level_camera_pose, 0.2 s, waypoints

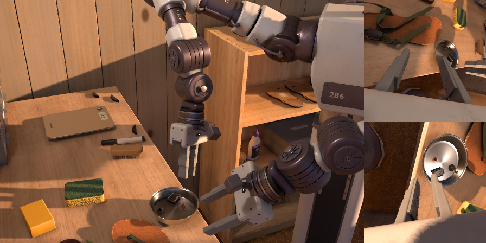R 14 597 796, -7 94 -33, -55 -31 -77, 24. L 52 554 610, -72 67 19, -4 -32 95, 60. Camera 1543, 0 48 88, 100 0 0
R503649449493594467445469423024 L513638403428567519496468595060

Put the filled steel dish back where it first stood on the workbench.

R505650448492594467441469425024 L513639403
